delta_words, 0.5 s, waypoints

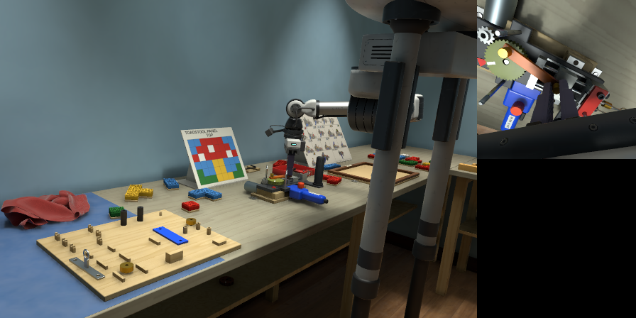R 204 315 1364, 0 100 0, 5 0 100, 11. Base. Camera 397, 1 20 98, 100 -7 0

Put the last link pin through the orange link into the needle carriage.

R right 0 open 15 B500500500
